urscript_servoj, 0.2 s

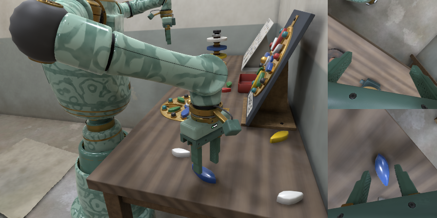R joints 79 89 -93 106 -121 80 51, 374 -496 47, 0 -1 -100, -82 -57 0, 46. L joints 113 85 -93 132 137 -118 87, 353 359 221, 1 0 -100, 0 100 0, 110. Torso joints 284. Base. Camera 281 -929 388, 1 91 -41, 100 -5 -8
servoj([1.3860, 1.5466, -1.6308, 1.8518, -2.1054, 1.3954, 0.8960]) # right
rq_move(149) # right
servoj([1.9651, 1.4813, -1.6304, 2.3056, 2.3829, -2.0617, 1.5252]) # left
rq_move(0) # left
set_torso([0.284])
set_base([0.000, 0.000, 0.0000])

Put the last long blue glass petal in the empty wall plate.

servoj([1.3872, 1.5449, -1.6293, 1.8467, -2.0990, 1.3987, 0.8892]) # right
set_base([0.000, 0.000, -0.0001])
